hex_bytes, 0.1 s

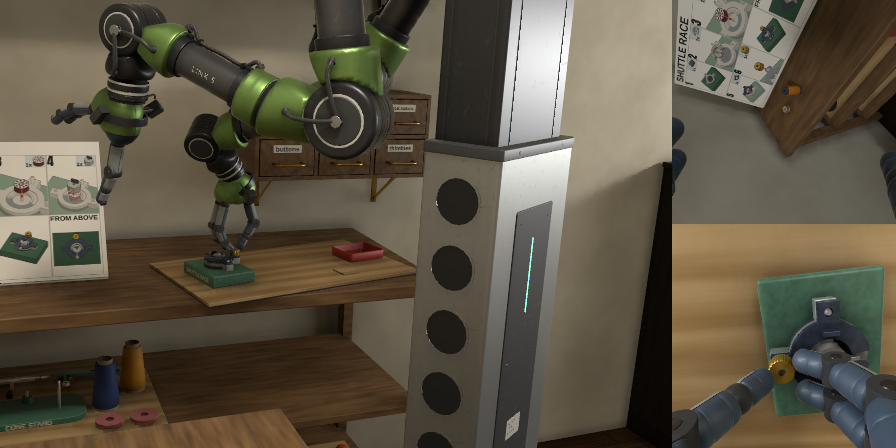R -193 432 1611, 0 100 -1, -81 -1 -59, 13, tips 0 -15 145, 12 15 147, -12 15 147. L -388 202 1237, -61 64 46, 51 77 -39, 126, tips 0 75 145, 12 -74 147, -12 -74 147. Base. Camera 512, 1 23 97, 100 -5 0

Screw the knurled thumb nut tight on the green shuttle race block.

8018037FC807809553E4E800800800800800800800800800800800800800800800000800800800800800800800800800800800800
